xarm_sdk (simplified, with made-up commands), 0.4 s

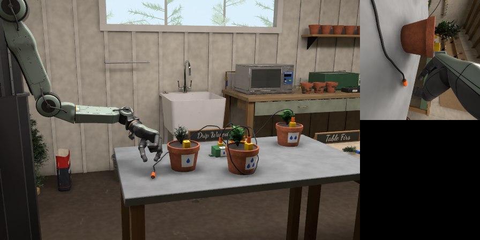R 542 285 78, 45 -62 -64, 85 53 8, 13, tips 19 33 149, 21 78 150, 8 52 90, -14 48 79. Base. Camera 1406 -779 543, -54 81 -21, 83 56 0
arm.set_servo_cartesian([541.8, 285.2, 77.6, 172.8, 49.7, 116.4])
arm.set_gripper_position(95)
arm.move_thumb(19.4, 33.4, 148.5)
arm.move_index(20.6, 78.4, 150.1)
arm.move_middle(8.2, 52.3, 89.6)
arm.move_ring(-13.5, 48.4, 79.4)
base.move(0.0, 0.0, 0.0)

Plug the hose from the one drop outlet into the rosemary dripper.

arm.set_servo_cartesian([550.5, 281.4, 58.3, 172.9, 49.7, 116.7])
arm.set_gripper_position(97)
arm.move_thumb(19.6, 33.8, 148.6)
arm.move_index(20.5, 78.7, 150.1)
arm.move_middle(7.9, 52.3, 88.8)
arm.move_ring(-13.6, 48.4, 79.5)
